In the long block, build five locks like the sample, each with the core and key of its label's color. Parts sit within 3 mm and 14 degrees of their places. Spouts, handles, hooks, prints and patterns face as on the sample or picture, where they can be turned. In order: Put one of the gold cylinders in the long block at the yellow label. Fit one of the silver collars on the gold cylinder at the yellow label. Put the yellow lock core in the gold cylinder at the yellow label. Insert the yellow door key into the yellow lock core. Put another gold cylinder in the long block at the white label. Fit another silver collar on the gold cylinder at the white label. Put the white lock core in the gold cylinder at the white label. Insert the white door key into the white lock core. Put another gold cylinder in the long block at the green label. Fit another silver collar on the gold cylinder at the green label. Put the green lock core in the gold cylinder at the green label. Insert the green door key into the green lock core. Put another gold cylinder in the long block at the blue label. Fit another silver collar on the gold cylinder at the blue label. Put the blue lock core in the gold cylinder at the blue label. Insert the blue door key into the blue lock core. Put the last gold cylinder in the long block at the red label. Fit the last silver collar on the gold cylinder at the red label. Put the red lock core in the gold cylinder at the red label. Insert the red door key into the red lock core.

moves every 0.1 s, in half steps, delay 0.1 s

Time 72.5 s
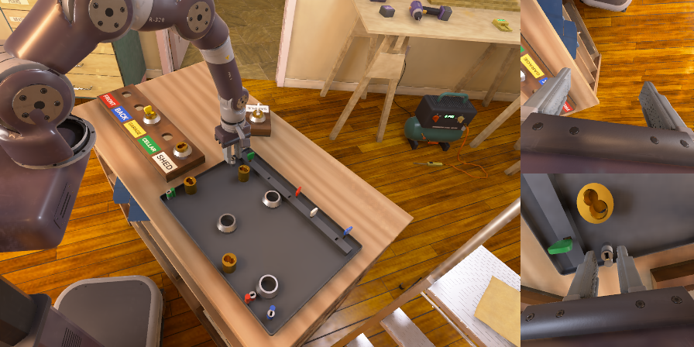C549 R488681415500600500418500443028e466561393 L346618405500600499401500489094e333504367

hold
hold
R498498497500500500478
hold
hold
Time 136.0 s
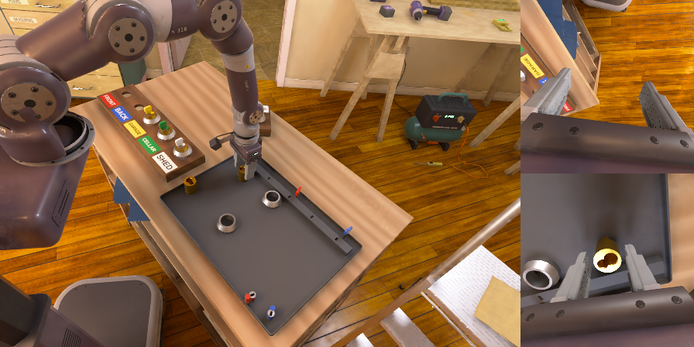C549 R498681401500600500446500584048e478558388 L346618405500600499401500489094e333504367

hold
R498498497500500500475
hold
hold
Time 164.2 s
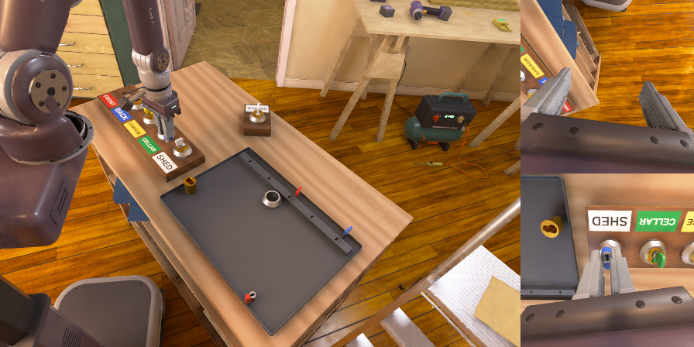C549 R441654411500600500422500562014e438528403 L346618405500600499401500489094e333504367

R463498554500506500500
R457498562
R453498570500506500500
R446496580502508499500
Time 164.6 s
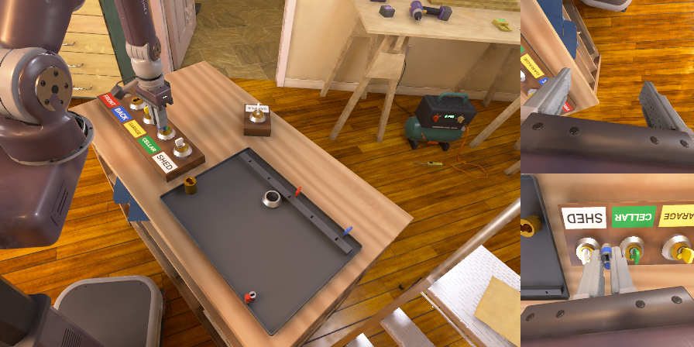C549 R434654423500600500423500564014e430529408 L346618405500600499401500489094e333504367

R439496591502508499500
R436498593501508502500
R436498593501508502500
R436498593501508502500
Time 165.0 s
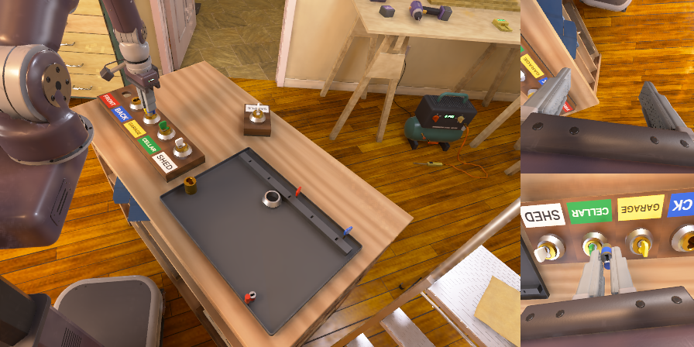C549 R422654441501600499427501569014e419533413 L346618405500600499401500489094e333504367

R437500592503508500500
R439506588503508500500
R446516580501506502500
R453530570501506502500
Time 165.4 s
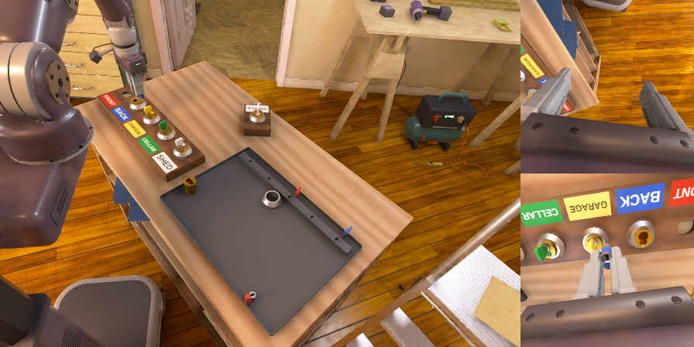C549 R411655458501600499431501572014e411543417 L346618405500600499401500489094e333504367

R465538553
R481538528503502500500
R493528511
R498514501
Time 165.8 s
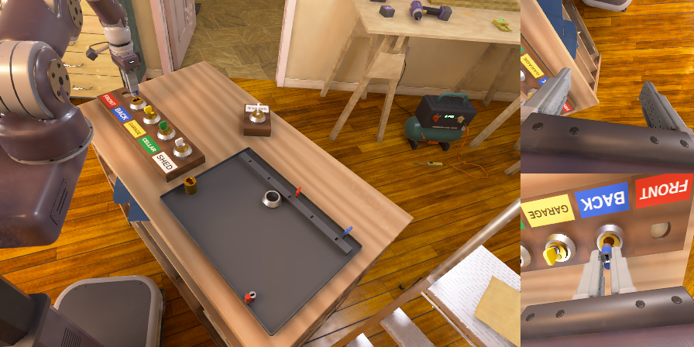C549 R402662472501600499434501575014e406558421 L346618406500600499401500489094e333504367

hold
hold
hold
hold
hold
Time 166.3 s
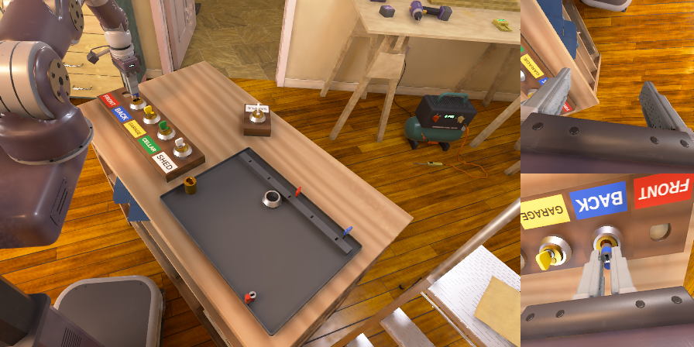C549 R401664473500600500434500575014e406560421 L346618405500600499401500489094e333504367

R501498494
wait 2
R500496497
hold
R500498497
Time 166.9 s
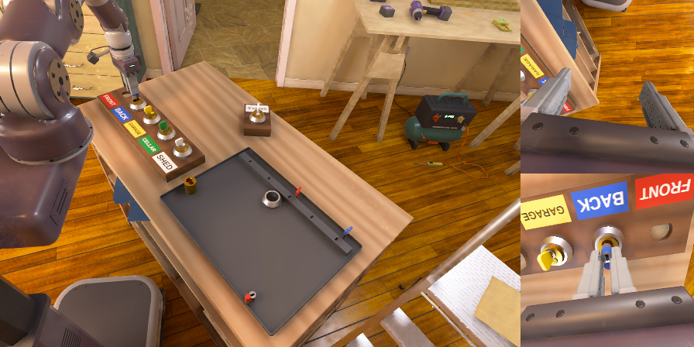C549 R402664472500600500434500575014e406560421 L346618405500600499401500489094e333504367

R499502498
R499504498501500502500
R499506498
R500508497
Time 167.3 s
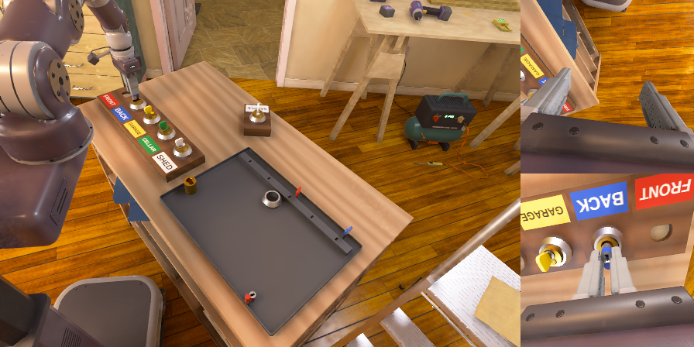C549 R402665472500600500434500575014e406560421 L346618405500600499401500489094e333504367

R500508497503500500500
R500508497
R499508498
R499508498
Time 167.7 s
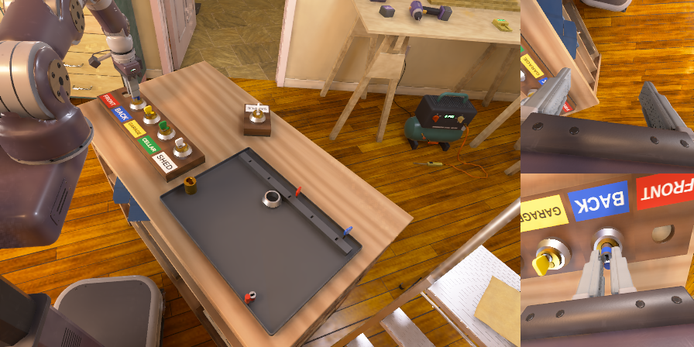C549 R402667472500600501434499575014e407561421 L346618405500600499401500489094e333504367

R499508498
R502506499
R500508497
R500508497
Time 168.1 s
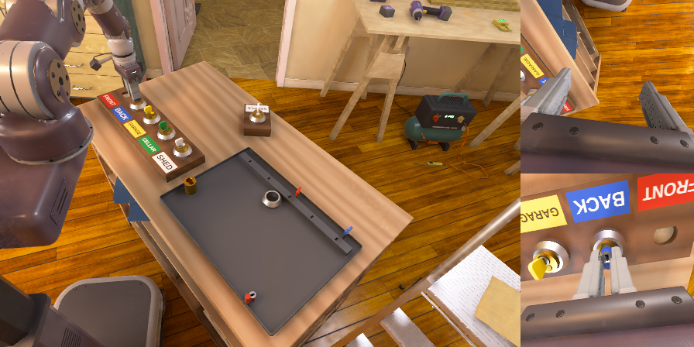C549 R402669472500600501434499575014e406563421 L346618405500600499401500489094e333504367

R499508498
R499506498
R499506498
R500506497
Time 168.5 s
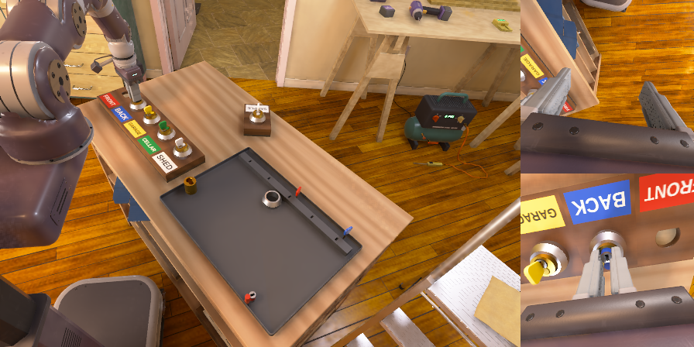C549 R402671472500600501434499575014e406566421 L346618405500600499401500489094e333504367

R500504497
hold
hold
hold
R499498498500500500511
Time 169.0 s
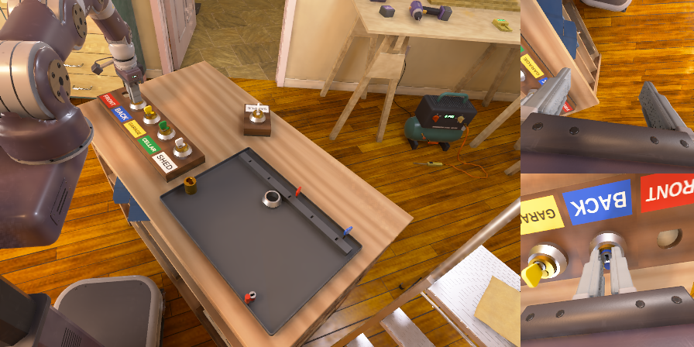C549 R402673472500600501434499575014e406567421 L346618405500600499401500489094e333504367

hold
hold
R500496497
R500492497
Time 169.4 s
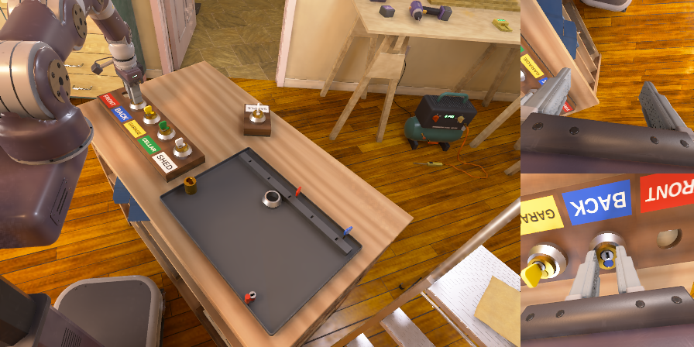C549 R402673472500600501434499575025e406567421 L346618405500600499401500489094e333504367

R500482497
R500468497
R500450497
R500444497
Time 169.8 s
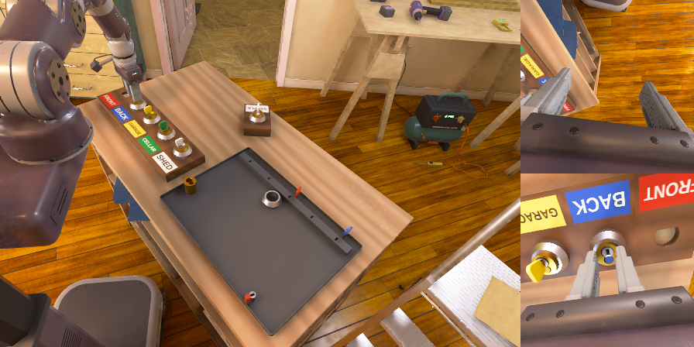C549 R402669472500600501434499575025e407563421 L346618405500600499401500489094e333504367

R499454498
R499472496
R499486498
hold
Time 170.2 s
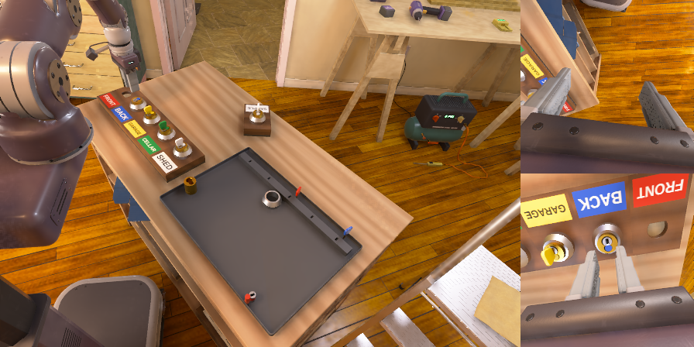C549 R402660472500600501434499575025e407556420 L346618405500600499401500489094e333504367

hold
hold
B497498500
B489492500
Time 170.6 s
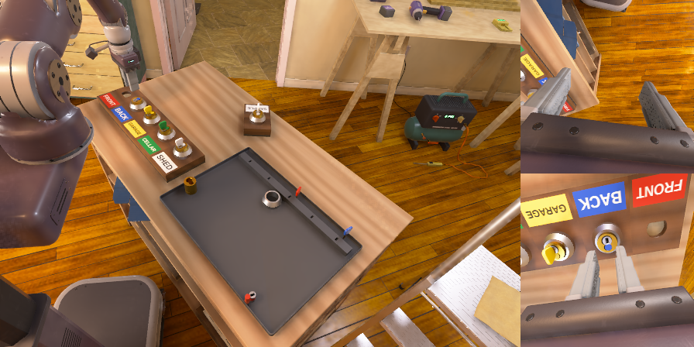C549 R402660472500600501434499575025e407555420 L346618405500600499401500489094e333504367

B477483501
B465475502
B456470502
B453467501
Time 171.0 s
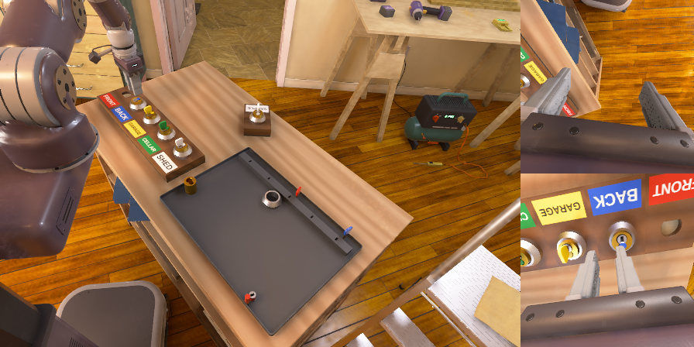C549 R407660465500600501434499575025e413555413 L352618398500600499401500489094e340504358

B455468501
B461472501
B472481501
B486490501
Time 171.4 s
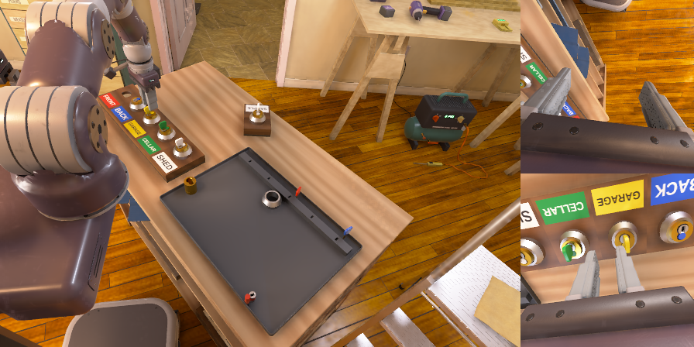C549 R424660447499600501433498575025e428556396 L369618379500600500401500489094e355504342

hold
hold
hold
hold
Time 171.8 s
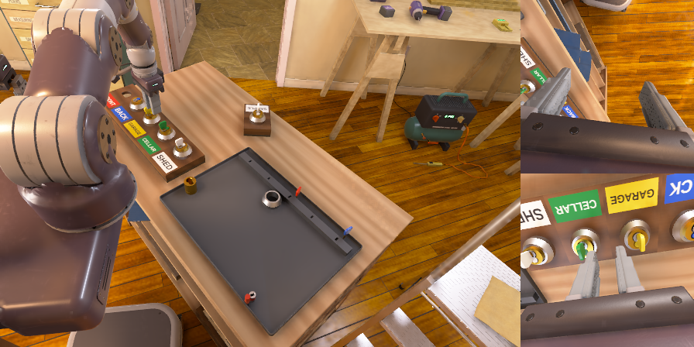C549 R425660444500600501433499574025e431556392 L370618377500600499401500489094e358504338

hold
hold
hold
hold
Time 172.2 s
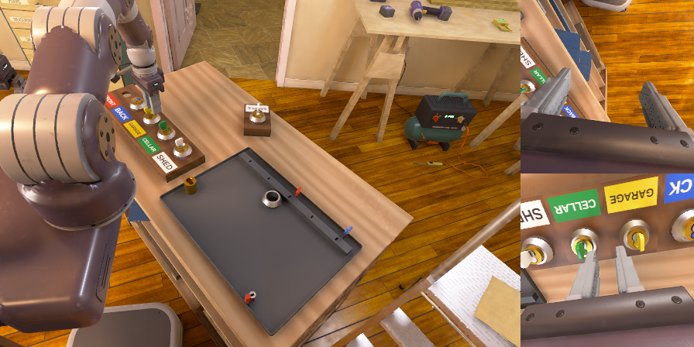C549 R426660444499600501433499574025e431555392 L371618377500600499401500489094e358504338

hold
hold
R513498487
R530496477
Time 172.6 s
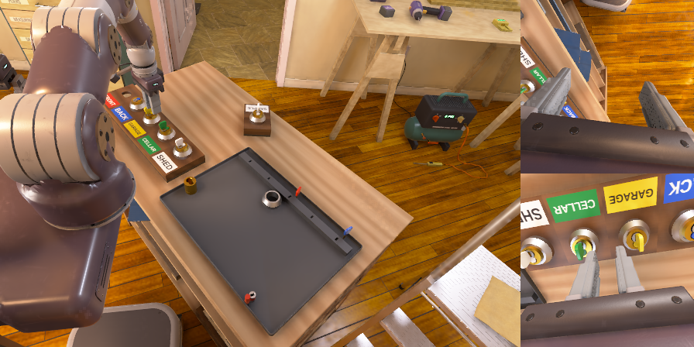C549 R425660444500600501433499574025e431555392 L370618377500600499401500489094e358504338

R556498461500502500500
R576498448500504500500
R590498437
R596496435499502498500
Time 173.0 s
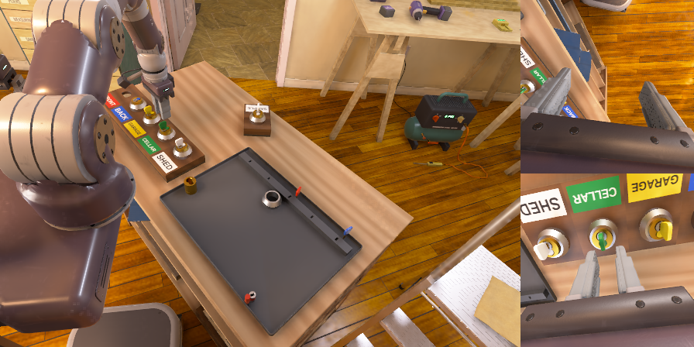C549 R436660437499600501434498575025e437549391 L370618377500600499401500489094e358504338

R598498434499504498500
R598498434499504498497
R597498432
R597498432499504498500
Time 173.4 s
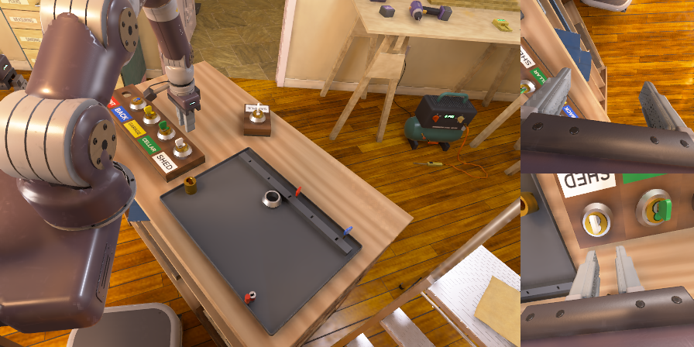C549 R454660426499600501436498577025e451542388 L371618377500600499401500489094e358504338

R597498432
R598498434499504498500
R598498434
R597500432499504498500
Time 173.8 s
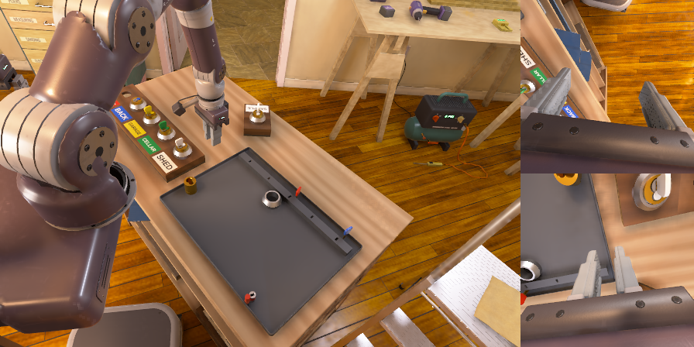C549 R474660412499600501437499578022e466539382 L371618377500600499401500489094e358504338

R598498434
R598498434499504498500
R598498434
R595498433499504498500
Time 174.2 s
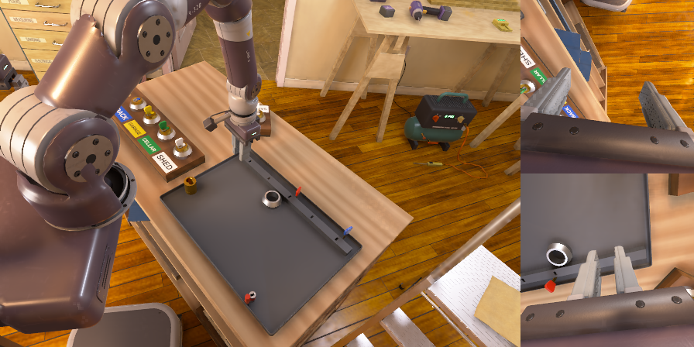C549 R497660397500600501440499580022e481538374 L371618377500600499401500489094e358504338

R598496434
R598496434499504498500
R599498432
R598498434499502498500
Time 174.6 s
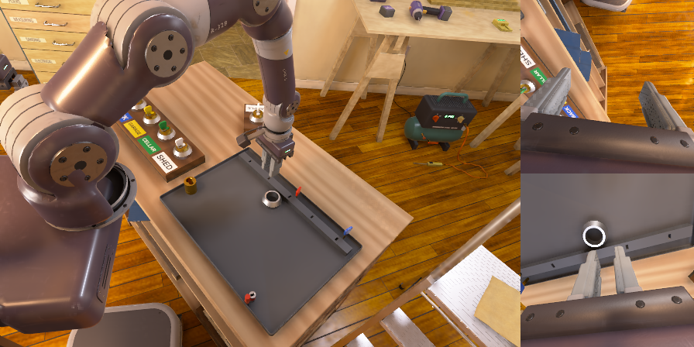C549 R515660385500600501441499581022e495540363 L371618377500600499401500489094e358504338

R598498434499504498500
R598498434499504498497
R598498434499504498500
R596498435
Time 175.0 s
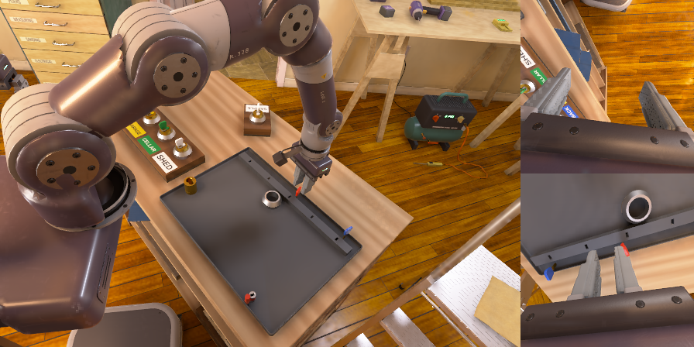C549 R538660370499600501443499582019e505544351 L371618377500600499401500489094e358504339

R593502437499502498500
R590508440499504498500
R579522446
R565534454500502497500
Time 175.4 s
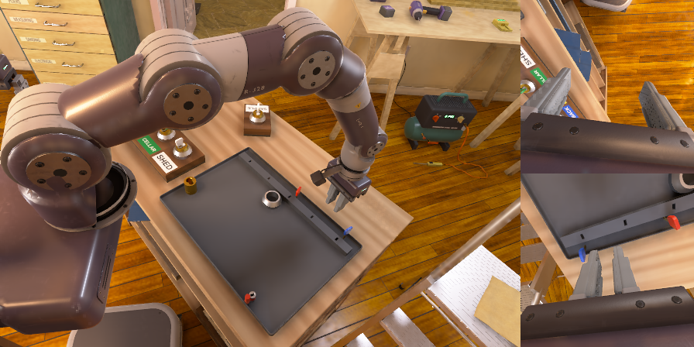C549 R558661357499600500445499584019e513553341 L371618377500600499401500489094e358504339

R542538470
R520534487
R506520495
hold
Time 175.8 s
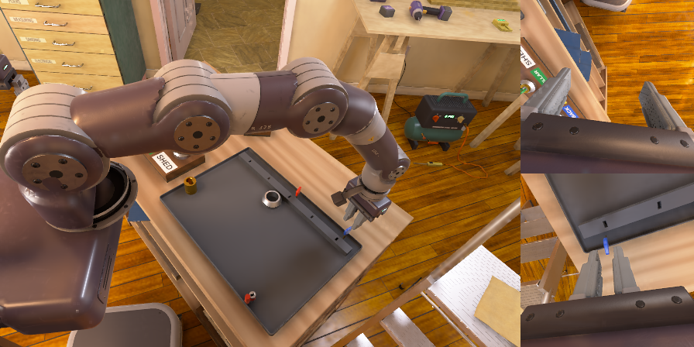C549 R568669350499600501446499584019e517566336 L371618377500600499401500489094e358504339

hold
hold
hold
hold
hold
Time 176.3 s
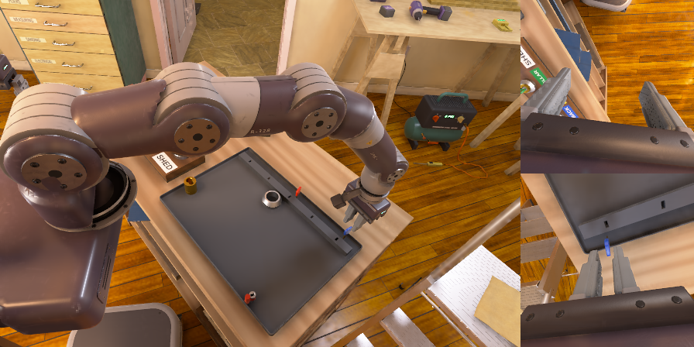C549 R568670350500600500446500584019e517567336 L371618377500600499401500489094e358504339

R496496501
hold
R497498500
hold
R499498498
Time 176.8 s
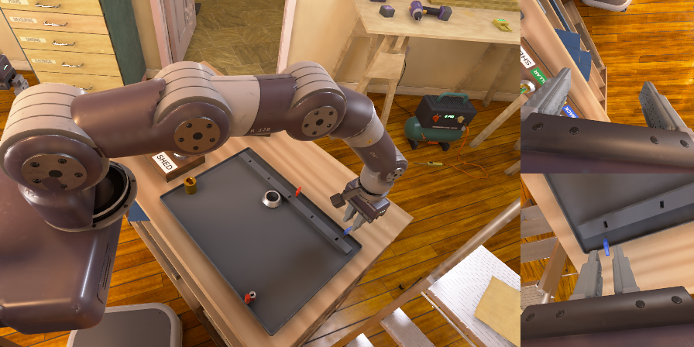C549 R568669351500600500446500584019e517566336 L371618377500600499401500489094e358504339

R499502498
R499512498
R499524498
R499534498
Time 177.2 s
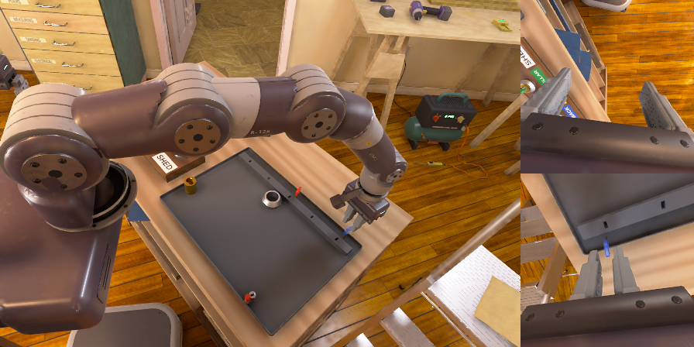C549 R568671350500600500446500584019e517568336 L371618377500600499401500489094e358504339

R499536498
R499530498
R499518498
hold
